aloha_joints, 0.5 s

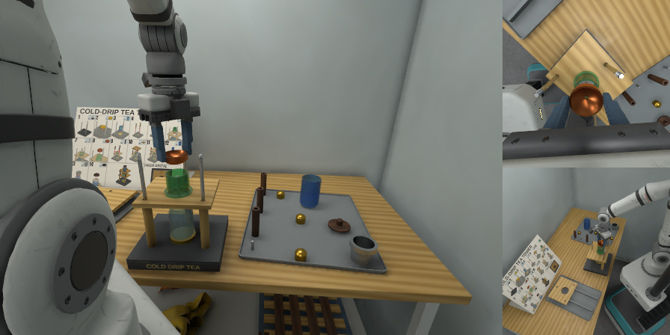R joints -41 5 127 0 49 -51, 343 242 243, 0 0 -100, 100 2 0, 53. Torso joints 495. Base. Camera 67 -223 414, 69 62 -37, 67 -74 2
[-0.708, 0.079, 2.210, 0.000, 0.855, -0.882, 0.48, 0.495, 0.000, 0.000, 0.000]

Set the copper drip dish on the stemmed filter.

[-0.708, 0.133, 2.253, 0.000, 0.756, -0.883, 0.40, 0.496, 0.000, 0.000, 0.000]
